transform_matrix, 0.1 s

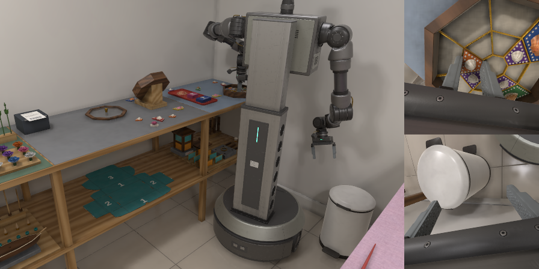R 259 -278 534, -29 -31 -90, 8 93 -35, 110. L 351 354 815, -1 3 -100, 85 53 1, 30. Base. Camera -1621 -518 1423, 79 46 -40, 52 -86 3
right matrix: -0.953 0.081 -0.293 0.259 0.176 0.933 -0.313 -0.278 0.248 -0.350 -0.903 0.534; gripper: 0.110
left matrix: -0.531 0.847 -0.009 0.351 0.847 0.531 0.035 0.354 0.034 0.011 -0.999 0.815; gripper: 0.030
base: 0.000 0.000 0.000

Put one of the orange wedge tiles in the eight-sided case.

left matrix: -0.531 0.847 -0.009 0.351 0.847 0.531 0.034 0.354 0.034 0.011 -0.999 0.815; gripper: 0.045
